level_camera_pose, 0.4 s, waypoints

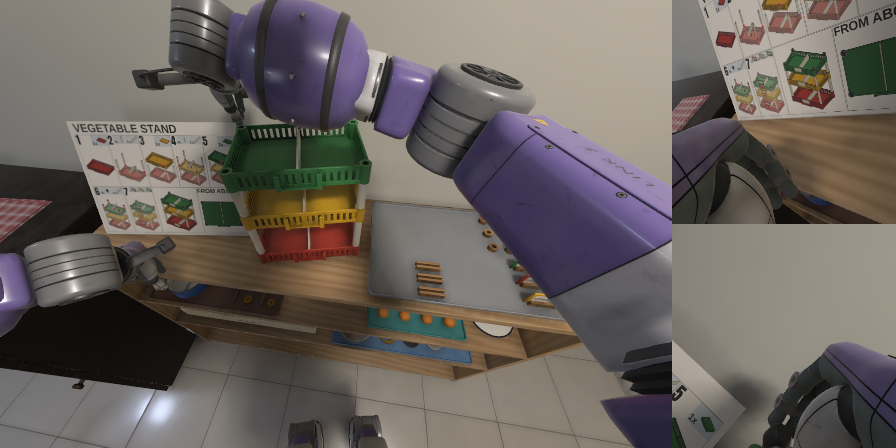R -201 204 469, -11 93 36, -24 -38 90, 15, tips 15 31 124, 24 62 125, 6 61 125, -11 43 56. L -368 432 218, 0 100 0, 69 0 -72, 26, tips 15 -26 124, 23 -68 125, 6 -67 126, -10 -40 66. Base. Head -4 50. Camera 529, 0 76 64, 100 0 0
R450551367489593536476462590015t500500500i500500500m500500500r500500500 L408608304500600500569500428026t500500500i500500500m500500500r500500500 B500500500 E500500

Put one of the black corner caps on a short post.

R450552367489593535476463590000t502515495i499492498m500492497 L408608304500600500570500428026
